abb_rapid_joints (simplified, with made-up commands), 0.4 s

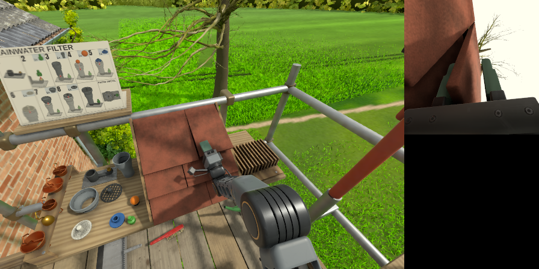R joints -65 55 91 -11 -73 -86, 314 624 215, 23 93 29, -11 -27 96, 31. Torso joints 493. Base. Head 52 42. Camera -7 234 736, 46 58 -67, 78 -62 0
MoveAbsJ [-64.9,54.5,91.1,-11.0,-73.3,-85.8], v10, fine, tool0;
g_MoveTo 30.9;
Set_torso [493.4];
Set_base [0.0,0.0,0.0];
Set_head [51.5,41.7];

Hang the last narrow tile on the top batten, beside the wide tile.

MoveAbsJ [-64.5,49.6,100.6,-12.0,-66.7,-86.0], v100, fine, tool0;
g_MoveTo 30.0;
